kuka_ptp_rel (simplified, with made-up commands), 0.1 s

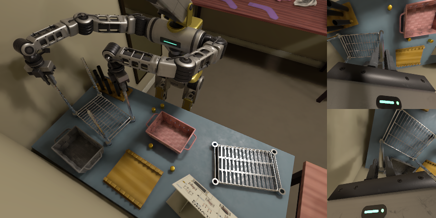R joints 112 41 -116 39 109 -96 145, 556 -447 314, 0 0 -100, -50 86 0, 19. L joints 105 -6 -86 71 103 -97 -130, 414 -102 314, 0 0 -100, 46 89 0, 16. Torso joints 455. Base. Camera 832 372 986, -49 -29 -82, -48 88 -2

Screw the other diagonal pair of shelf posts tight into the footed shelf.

R: PTP_REL {A1 -0.21, A2 0.36, A3 1.09, A4 0.52, A5 -0.87, A6 -0.23, A7 -11.62}
R: GRIP(31.0)
L: PTP_REL {A1 0.67, A2 0.16, A3 -0.82, A4 0.28, A5 0.89, A6 0.69, A7 11.68}
L: GRIP(31.2)
SET_torso({t1 -1.0})
